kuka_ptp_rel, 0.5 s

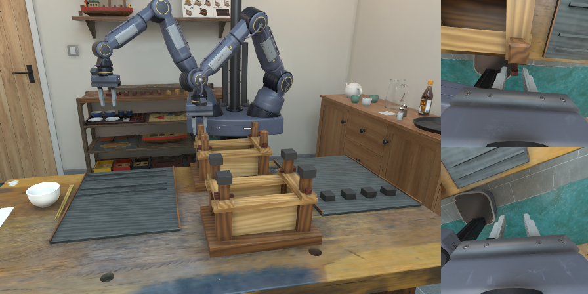R joints 58 6 2 99 -13 59 -51, 248 -554 281, 0 0 -100, -1 -100 0, 40. L joints -51 55 8 99 -24 45 87, 291 -156 171, -1 -1 -100, 19 -98 1, 33. Torso joints 567. Base. Camera 1589 -26 562, -94 -3 -34, -3 100 0

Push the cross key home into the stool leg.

L: PTP_REL {A1 3.67, A2 -1.12, A3 4.41, A4 -1.40, A5 -4.16, A6 4.09, A7 -16.74}
L: GRIP(102.7)
